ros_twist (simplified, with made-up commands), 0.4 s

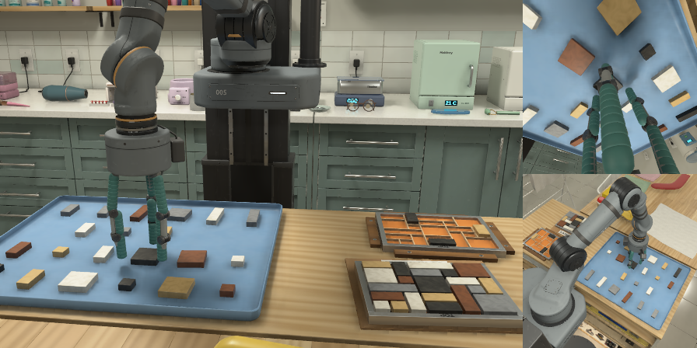R 564 -77 32, 0 0 -100, 100 -1 0, 64. Base. Camera 1324 215 406, -95 -12 -30, -12 99 0

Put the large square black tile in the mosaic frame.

twist: {linear: {x: 0.000, y: 0.000, z: -0.013}, angular: {x: 0.00, y: 0.00, z: 0.00}}
gripper: {position: 0.064}
cmd_vel: {linear: {x: 0.000, y: 0.000}, angular: {z: 0.000}}
